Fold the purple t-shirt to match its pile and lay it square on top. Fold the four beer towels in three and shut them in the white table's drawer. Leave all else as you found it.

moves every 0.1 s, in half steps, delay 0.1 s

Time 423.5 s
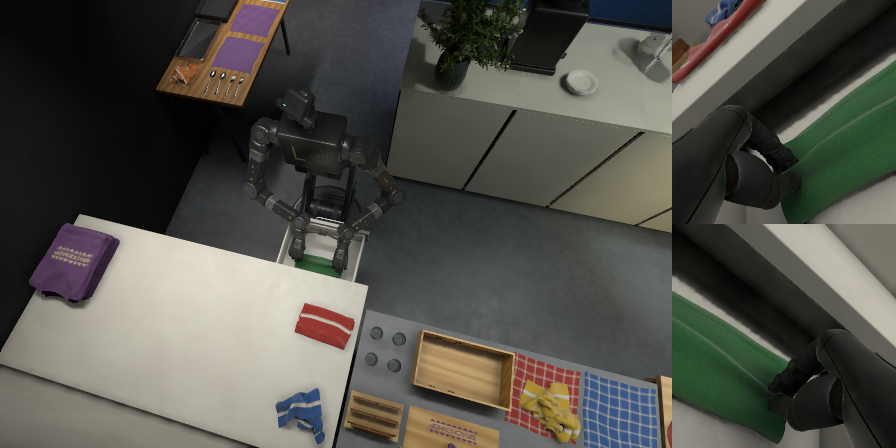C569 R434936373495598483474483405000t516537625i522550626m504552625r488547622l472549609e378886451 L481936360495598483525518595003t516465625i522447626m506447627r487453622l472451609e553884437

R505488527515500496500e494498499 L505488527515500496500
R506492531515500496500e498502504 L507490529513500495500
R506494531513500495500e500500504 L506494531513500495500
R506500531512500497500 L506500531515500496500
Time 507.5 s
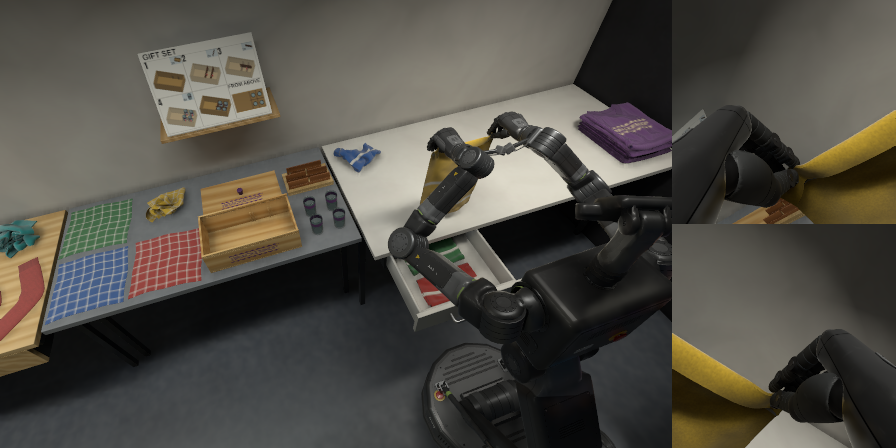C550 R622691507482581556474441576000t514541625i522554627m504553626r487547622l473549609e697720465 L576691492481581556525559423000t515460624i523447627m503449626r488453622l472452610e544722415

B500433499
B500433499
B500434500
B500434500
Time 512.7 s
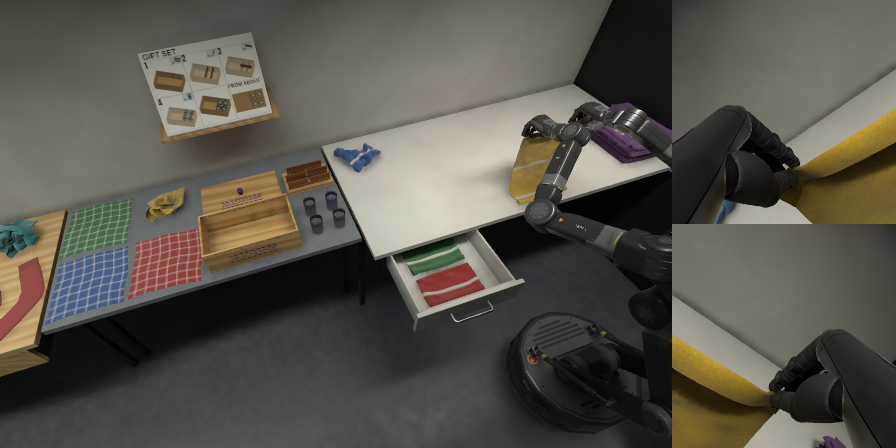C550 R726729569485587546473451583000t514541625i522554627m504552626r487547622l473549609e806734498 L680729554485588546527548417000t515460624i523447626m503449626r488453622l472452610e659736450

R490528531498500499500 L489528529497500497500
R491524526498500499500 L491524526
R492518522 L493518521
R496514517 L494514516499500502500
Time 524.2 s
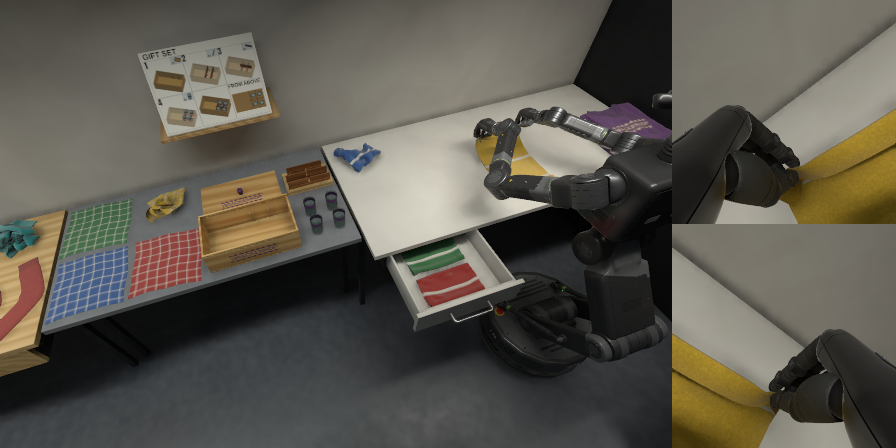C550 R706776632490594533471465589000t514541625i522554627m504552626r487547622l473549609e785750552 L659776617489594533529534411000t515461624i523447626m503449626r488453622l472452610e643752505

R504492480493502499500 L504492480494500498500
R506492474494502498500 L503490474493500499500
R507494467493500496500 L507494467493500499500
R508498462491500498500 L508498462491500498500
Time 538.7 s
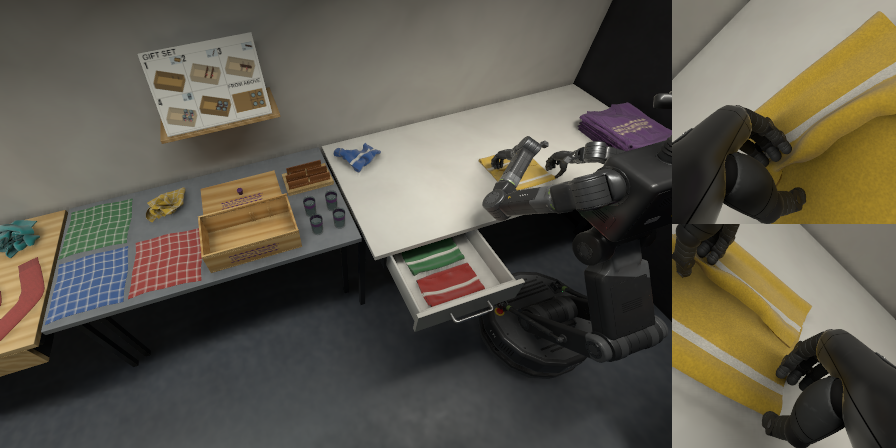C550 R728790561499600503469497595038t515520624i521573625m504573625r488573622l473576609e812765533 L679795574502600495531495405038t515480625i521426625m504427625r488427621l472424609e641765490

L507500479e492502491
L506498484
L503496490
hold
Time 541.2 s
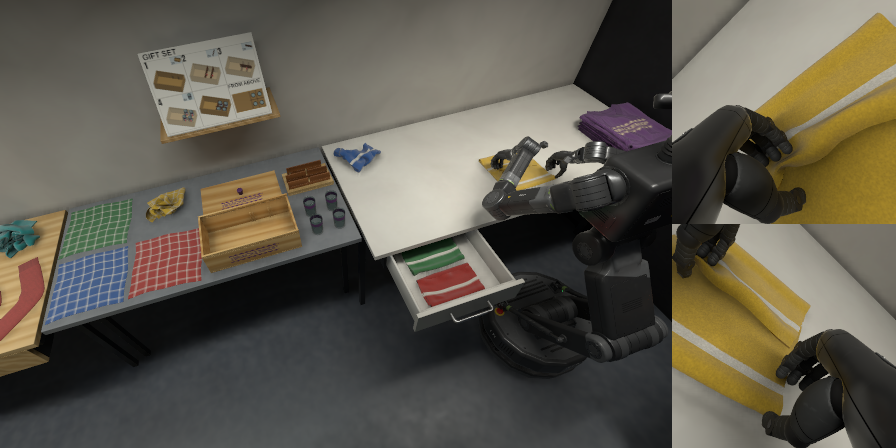C550 R728790561499600503469497595038t515520624i521573625m504573625r488573622l473576609e812765533 L678794575502600495531495405038t515480625i521427625m503426626r488427621l472424609e641764491

L503468481503498503500
L502470466506498502500m501501500
L506478453506500502500
L505484447506500502500
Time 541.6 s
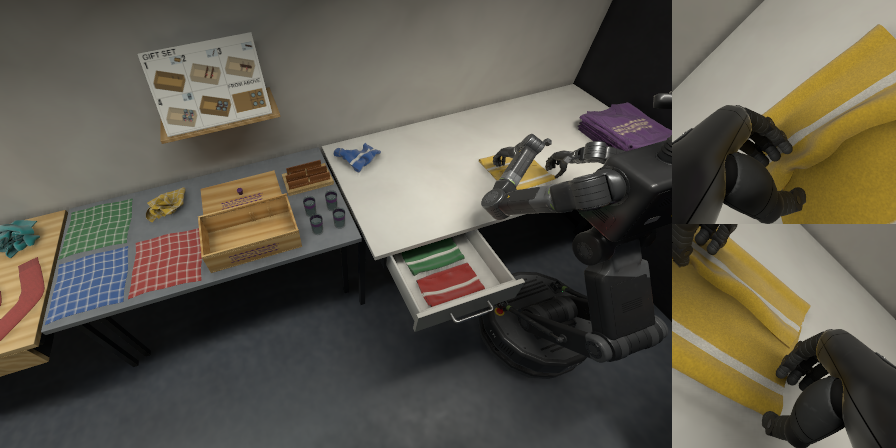C550 R728790561499600503469497595038t515520624i521573625m504573625r488573622l473576609e812765533 L679789571501600497532497405038t515480625i522427625m504427625r488427621l472424609e639764490

L505492444506500502500
L505498447e481506469
L505502447502500501500
L505502450502500501500
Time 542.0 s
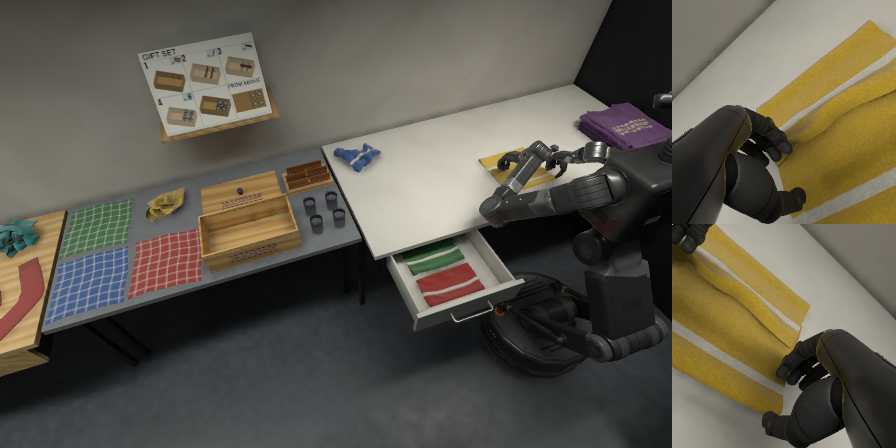C550 R728790561499600503469497595038t515520624i521573625m504573625r488573622l473576609e812765533 L680787561500600502532502405038t515480625i522427625m504427626r488427621l472424609e636766483

L505504450503500500500
L504506454503500500500
L505512460502500501500
L506516468502500501500
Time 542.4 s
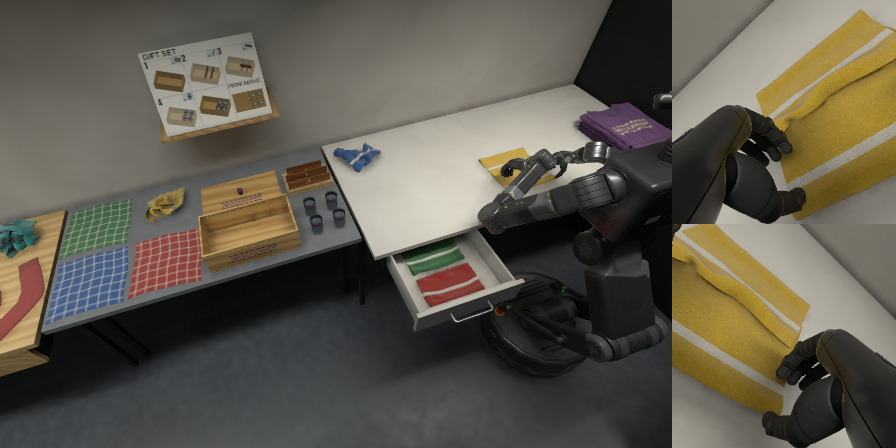C550 R728790561499600503469497595038t515520624i521573625m504573625r488573622l473576609e812765533 L681788550499600504532504405038t515480625i522427625m504427626r488427621l472424609e633768476

L504514477
L503510484
L502506491
hold
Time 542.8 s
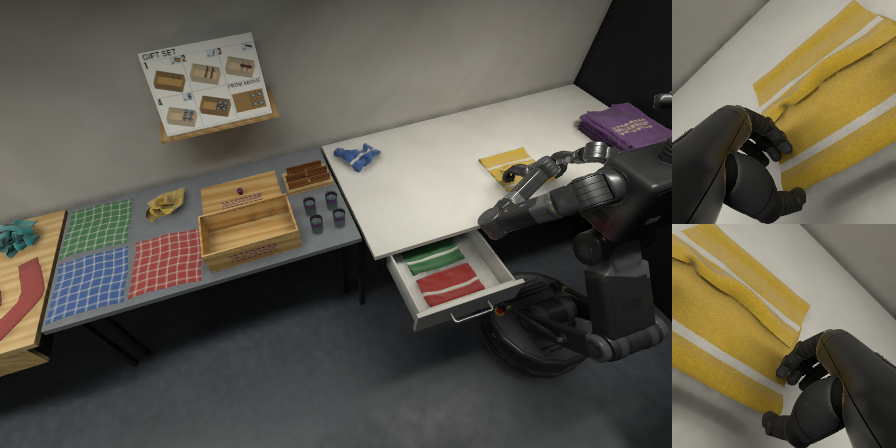C550 R728790561499600503469497595038t515520624i521573625m504573625r488573622l473576609e812765533 L682791545499600504532505405038t515480625i522427625m504427626r488427621l472424609e633770471

L500498500502500501500
hold
hold
hold
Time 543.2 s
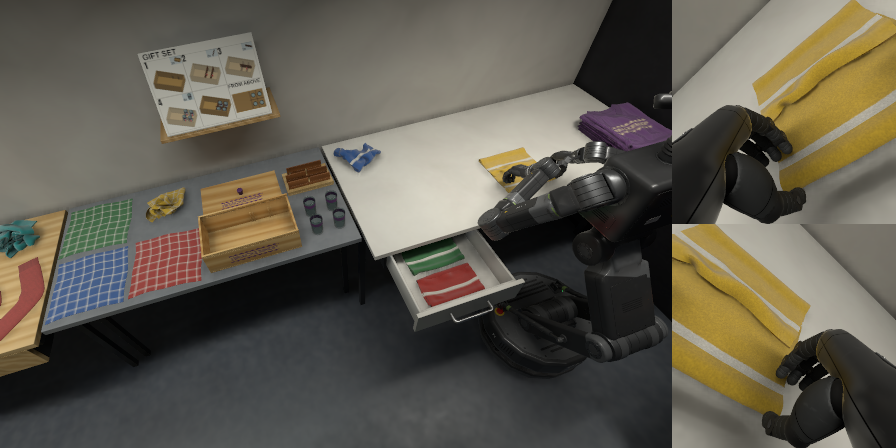C550 R728789561499600503469497595038t515520624i521573625m504573625r488573622l473576609e812765533 L682791545498600505532505405038t515480625i522427625m504427626r488427621l472424609e633770471

R501502498t500505500i500496500m500496500r500496500l500496500 L500502500t500498500i499501500m500501500r500504500l500504500
R501506498t500509499m500498500 L500506500t500491498i499504499m500503499
R501512498t500502500i500499500r500498500l500499500 L498510499500502500500t500497500i500502500m500503500r500501500l500502500
R501516498502500501500t500505499i500497500m500498500r500499500l500499500 L498510499t500495499i500502500r500501500l500501500
R503518497t501514496i500492498m500495499 L497512500t501487497i500506499m500503499
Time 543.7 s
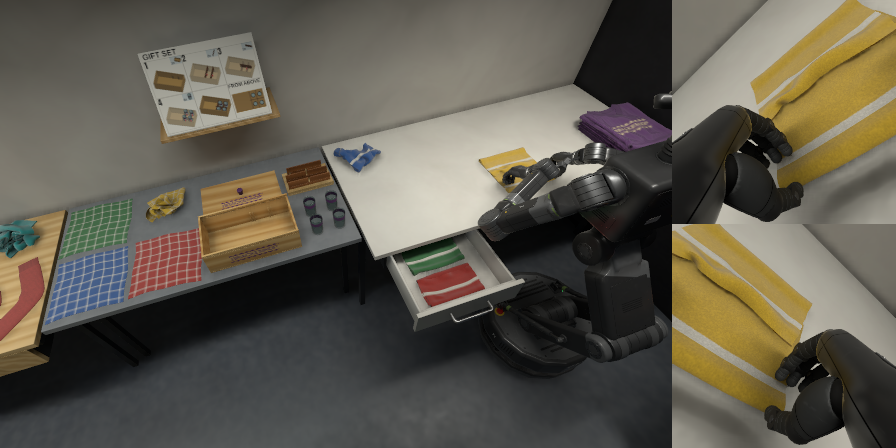C550 R728791560499600503469497595030t515526624i521570625m504571625r488570622l472573609e812765532 L682793545498600505531505405030t515475624i521429625m504430625r488430621l472428609e633770470

R503516497502500501500t500501500i500499500m500499500 L499512502t500499500i500501500m500501500
R501514498502500501500t500495501m500500501 L500510500t500494499i500504499m500503499
R501510498t499491502m500501501 L500506500t499508502i500498501m500499501
hold
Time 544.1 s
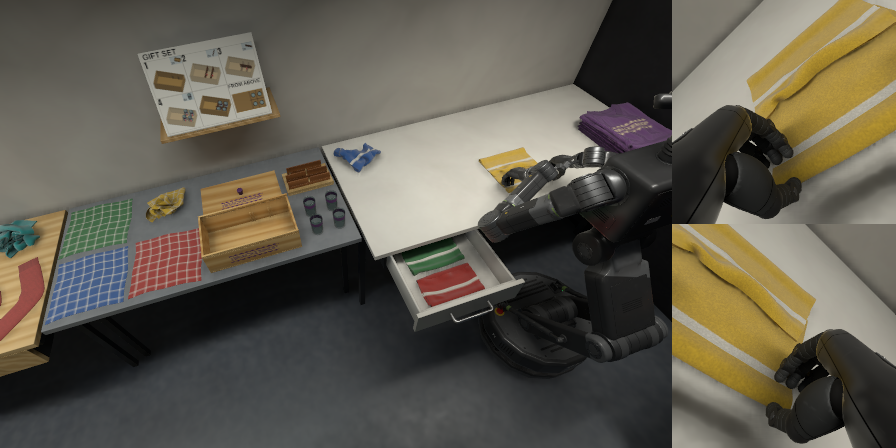C550 R728795560498600504469495595026t515528624i521568625m504569625r488570622l472572609e814766530 L682795545498600505531505405021t515469623i521433624m504432625r488431621l472428609e633770469

L498500499
hold
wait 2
R500500500 L500500500
R500502500 L500502500
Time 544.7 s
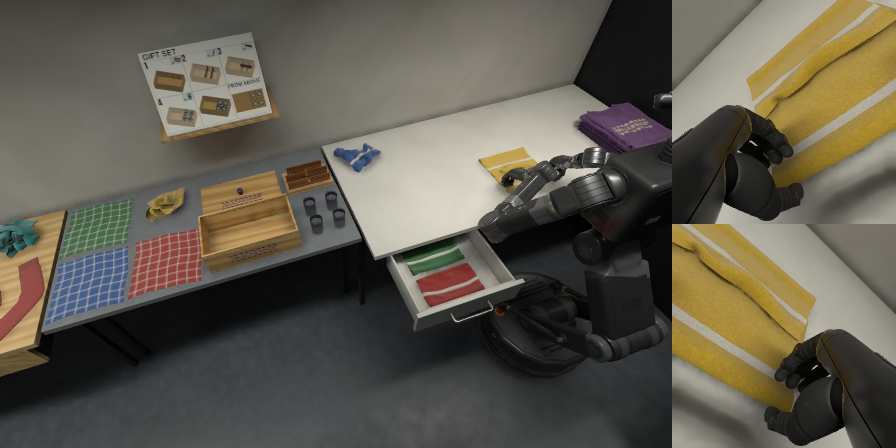C550 R728795560498600504469495595028t515525624i521568625m504569626r488570622l472572609e814766530 L681796545498600505531505405029t515475624i521431625m504431626r488431621l472428609e632770469

R500506500 L500504500
R500506500 L500504500
R500504500 L500504500
R500504500 L500506500
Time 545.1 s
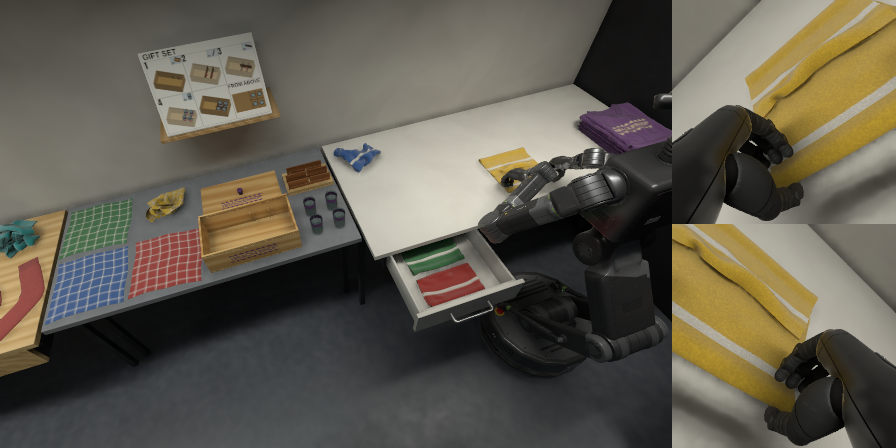C550 R728796560498600504469495595028t515525624i521568625m504569626r488570622l472572609e814766530 L681797545498600505531505405029t515475624i521431625m504431626r488431621l472428609e633771468

R500506500 L500506500
R500506500 L500504500
L500504500
L500502500498500499500
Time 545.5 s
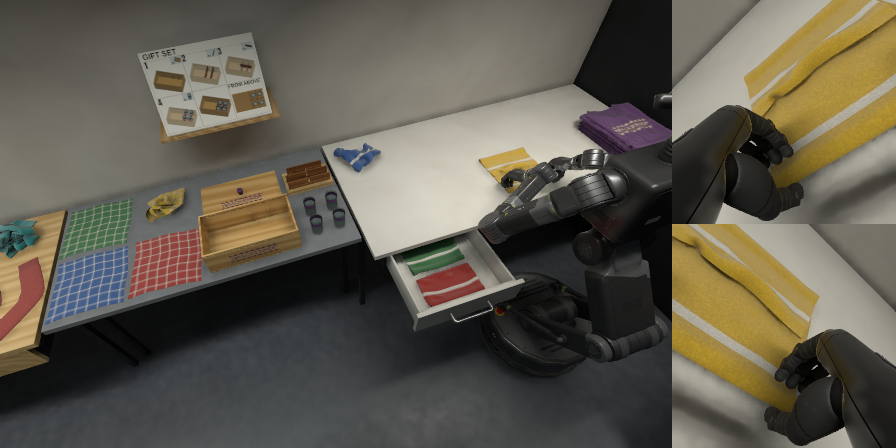C550 R728797560498600505469495595028t515525624i521568625m504568625r488570622l472572609e815766529 L681797545498600505531506405029t515475624i521431625m504431625r488431621l472428609e633771468

L500502500
Rm500501500
hold
Ri500501500
R500502500 Lm499500500
R500504500 L500504500
hold
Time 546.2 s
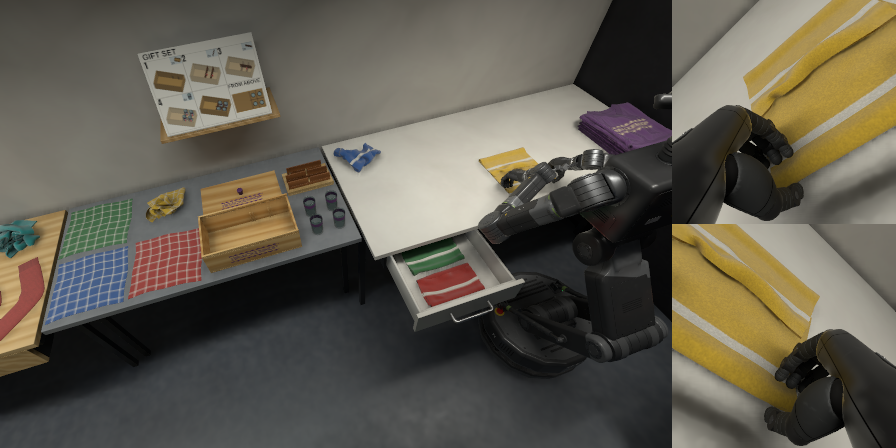C550 R728798560498600505469495595029t515525624i521569625m504569625r488570622l472572609e815767529 L681798545499600505531505405028t515475624i521432625m504431625r488431621l472428609e633771468

Li501499500
Lm500499501
R500504500
Ri501501501 L498504499
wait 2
Rt500504500i500495500m500496500r500495500l500495500 Lt500494500i500504500m500505500r500504500l500505500
Ri500494499
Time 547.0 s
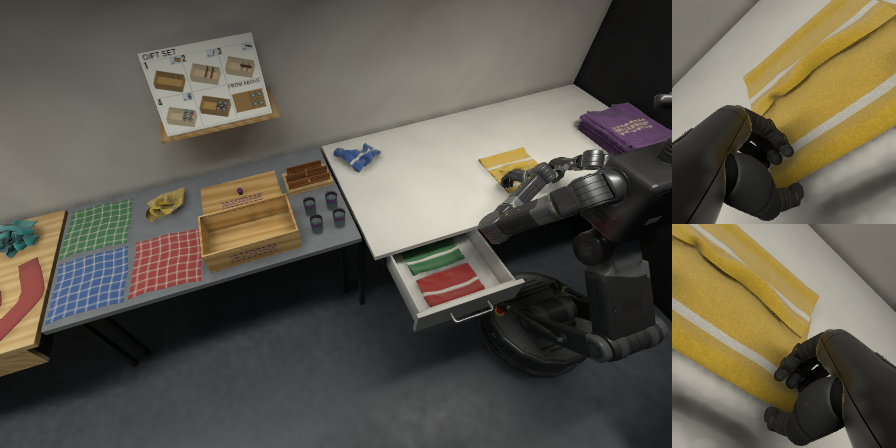C550 R728798560498600505469495595028t515525624i521568626m504569625r488569622l472572609e815767529 L681798545499600505531506405029t515475625i521431625m504432625r488431621l472428609e633771468

Rt500504500i500494499m500496500r500495500l500495500 Li500504500m500505500r500505500l500505500
Rt500504500i500494500m500496501r500495500l500495500 Lt500495500i500505500m500504500r500505500l500505500
Rr500495500l500494500 L501506498t500495500m500504500l500505500
Rt500504500i500495500m500496501r500495500l500494500 Lt500495500i500505500m500504501r500505500l500505500
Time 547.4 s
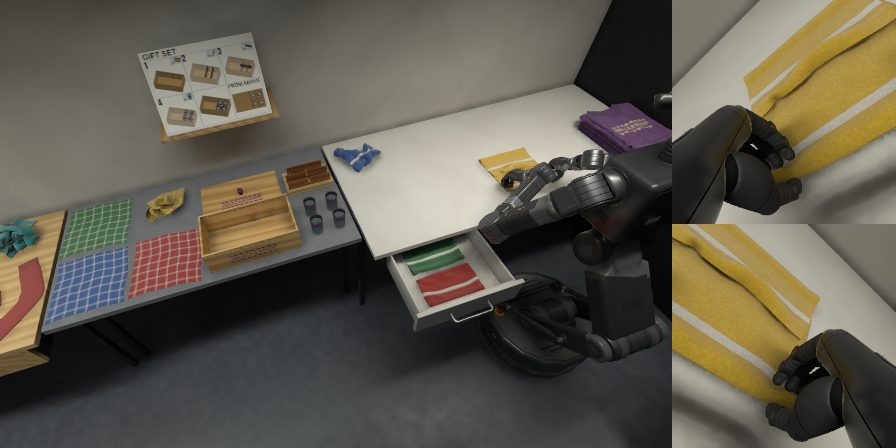C550 R728798560498600505469494595018t515530624i521563626m504563625r488563622l472565609e815767529 L681798546499600505531506405017t515469625i521436625m504437625r488437621l472435609e633771468

Rt500504500i500493499m500495500r500495500l500494500 Lt500494500i500506500m500504501r500505500l500505500
Rt500505500i500493499m500495500r500495500l500494500 L500504497t500493499i500506500m500505500r500505500l500505500
Rt500506500i499493500m500495500r500495500l500494500 Lt500491499i500507500m500500499r500505500l500505500
Rt499506499i499494499m500495500r500495500l501494500 Lt500491499i500507499m500499500r500505500l500506500
